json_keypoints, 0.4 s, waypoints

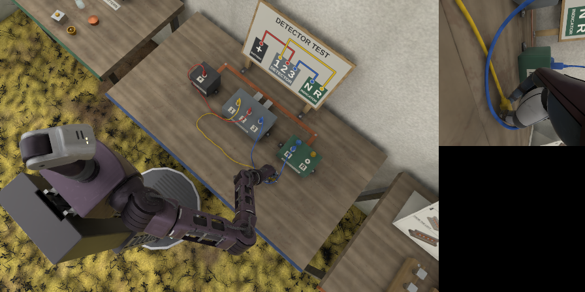R 480 -386 12, 13 -63 -77, 98 19 0, 3, tips 13 27 104, 13 48 105, 5 37 60, -9 34 54, -18 33 49. Base. Camera 178 -332 1204, 21 17 -96, 67 -74 1
{"arm": {"points": [464.8, -310.7, 104.4, 468.6, -388.6, 12.4, 491.5, -384.1, 12.5], "thumb": [12.6, 26.7, 104.3], "index": [13.4, 48.5, 105.3], "middle": [5.3, 36.8, 59.8], "ring": [-8.5, 34.2, 53.7], "little": [-17.6, 33.0, 48.7]}, "base": [0.0, 0.0, 0.000]}

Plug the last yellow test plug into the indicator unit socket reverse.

{"arm": {"points": [465.1, -296.7, 115.8, 470.5, -374.3, 23.8, 490.3, -370.4, 23.9], "thumb": [13.6, 37.9, 101.2], "index": [15.2, 37.2, 101.4], "middle": [5.3, 36.8, 55.6], "ring": [-8.5, 34.1, 50.7], "little": [-17.2, 33.0, 45.6]}}
